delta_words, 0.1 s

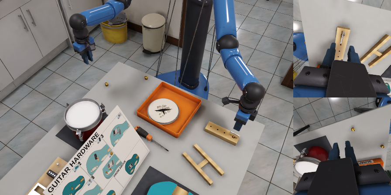R -329 878 960, -1 100 -2, 64 2 77, 18. L 377 965 610, 0 100 0, -54 0 -84, 34. Base. Camera 1100, -3 78 63, 100 3 0

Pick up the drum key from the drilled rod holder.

R left 1 down 2 near 3 tipaway 0 L left 1 down 2 near 2 tipaway 0 B499500500
